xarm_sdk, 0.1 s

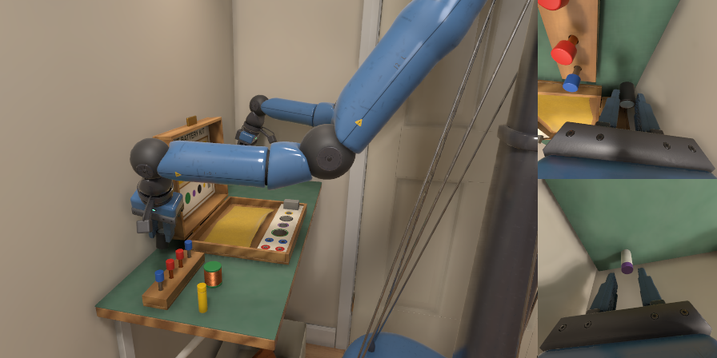R 687 -292 81, 34 3 -94, -10 100 0, 38. L 638 268 64, 26 -36 -90, 96 20 20, 29. Base. Camera 174 861 430, 31 -90 -31, -94 -33 1
right.set_servo_cartesian([687.3, -292.3, 81.3, 180.0, 19.9, -174.5])
right.set_gripper_position(341)
left.set_servo_cartesian([638.5, 268.1, 63.7, 167.7, 23.3, 96.9])
left.set_gripper_position(258)
base.move(0.0, 0.0, 0.0)

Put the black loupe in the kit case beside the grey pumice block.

right.set_servo_cartesian([686.8, -292.5, 82.0, 180.0, 19.9, -174.5])
left.set_servo_cartesian([615.3, 281.8, 95.2, 168.0, 23.8, 103.5])
left.set_gripper_position(9)
